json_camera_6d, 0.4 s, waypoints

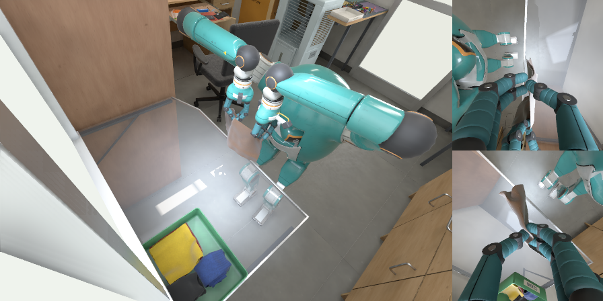R 33 -127 818, -13 61 78, 99 14 5, 0, tips 0 -6 146, 12 6 148, -12 4 147. L 122 -52 750, -7 58 81, -77 49 -41, 0, tips 0 5 142, 12 -8 145, -12 -7 145. Base. Camera 1574, 12 -61 -78
{"right": {"position": [0.033, -0.127, 0.818], "rotation": [0.083, -0.777, 0.625, 0.989, 0.143, 0.046], "gripper": 0.000, "thumb": [0.000, -0.006, 0.146], "index": [0.012, 0.006, 0.148], "middle": [-0.012, 0.004, 0.147]}, "left": {"position": [0.122, -0.052, 0.750], "rotation": [0.634, 0.653, -0.414, -0.771, 0.487, -0.411], "gripper": 0.000, "thumb": [0.000, 0.005, 0.142], "index": [0.012, -0.008, 0.145], "middle": [-0.012, -0.007, 0.145]}, "base": [0.000, 0.000, 0.000]}

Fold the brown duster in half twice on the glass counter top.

{"right": {"position": [0.048, -0.133, 0.827], "rotation": [0.086, -0.789, 0.609, 0.991, 0.133, 0.033], "gripper": 0.000, "thumb": [0.000, 0.019, 0.131], "index": [0.012, -0.015, 0.137], "middle": [-0.012, -0.015, 0.136]}, "left": {"position": [0.137, -0.057, 0.759], "rotation": [0.635, 0.650, -0.419, -0.772, 0.503, -0.389], "gripper": 0.000, "thumb": [0.000, -0.009, 0.134], "index": [0.012, 0.007, 0.138], "middle": [-0.012, 0.006, 0.139]}, "base": [0.000, 0.000, 0.000]}
